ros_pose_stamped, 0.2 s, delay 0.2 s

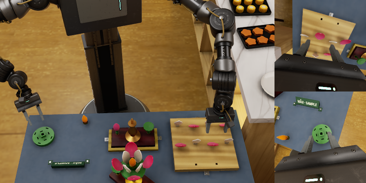R 354 -400 91, 56 15 -82, 26 -97 0, 48. L 652 370 144, 12 -3 -99, -23 -97 0, 67. Base. Camera 1326 -138 1382, -61 14 -78, 25 97 -2
right_pose: {position: {x: 0.3537, y: -0.3997, z: 0.0908}, orientation: {x: -0.945, y: -0.123, z: -0.299, w: 0.038}}
right_gripper: {position: 0.0480}
left_pose: {position: {x: 0.6522, y: 0.3697, z: 0.1445}, orientation: {x: 0.991, y: -0.115, z: 0.060, w: 0.008}}
left_gripper: {position: 0.0667}
base: {forward: 0.0000, left: 0.0000, turn_left: 0.000}

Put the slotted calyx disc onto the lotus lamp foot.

right_pose: {position: {x: 0.3734, y: -0.3930, z: 0.0269}, orientation: {x: -0.946, y: -0.123, z: -0.299, w: 0.038}}
left_pose: {position: {x: 0.6520, y: 0.3695, z: 0.1443}, orientation: {x: 0.992, y: -0.115, z: 0.060, w: 0.008}}
base: {forward: -0.0001, left: 0.0000, turn_left: 0.000}
